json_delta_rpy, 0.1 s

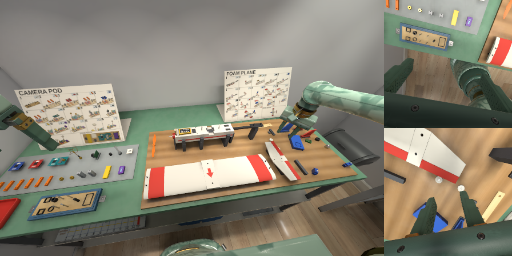R 485 -498 116, 1 1 -100, 77 63 1, 40. L 365 341 330, 0 0 -100, 0 -100 0, 110. Base. Head -8 46. Camera 149 -11 565, 69 -10 -72, -14 -99 0

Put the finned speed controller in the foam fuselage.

{"right": {"position": {"x": -2.9, "y": -16.6, "z": -5.3}, "rotation": {"roll": -0.1, "pitch": -0.1, "yaw": 1.4}}}
